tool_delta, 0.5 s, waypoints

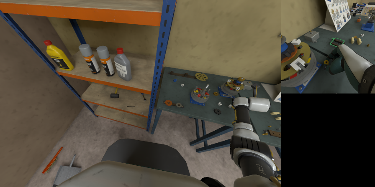R 728 584 386, 1 80 60, 100 0 -2, 5, tips 15 31 124, 16 59 125, 6 44 70, -10 40 62, -21 39 56. Base. Head 9 51. Camera 604, -1 79 61, 100 1 0

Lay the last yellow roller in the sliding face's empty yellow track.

R499481460497464457495t501511496i501490497m500500494r500501495l500501496 B500500500
